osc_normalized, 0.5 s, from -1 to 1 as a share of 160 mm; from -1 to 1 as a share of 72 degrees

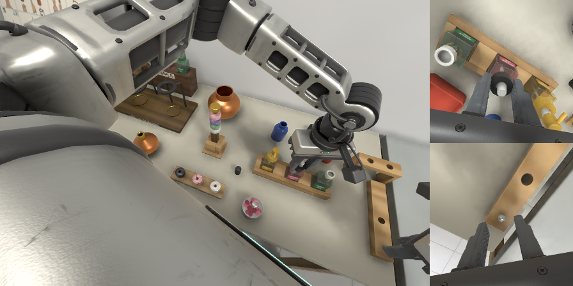R 349 -265 60, 0 0 -100, 86 -51 0, 35. L 391 -15 87, 0 0 -100, -56 83 0, 27. Base. Head 37 57. Camera 96 42 502, 43 33 -84, 60 -80 0

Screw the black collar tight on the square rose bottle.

[0.000, 0.000, 0.000, 0.000, 0.000, 0.000, 0.36, 0.000, 0.000, 0.000, 0.000, 0.001, -0.373, 0.59, 0.000, 0.000, 0.000, 0.000, 0.000]
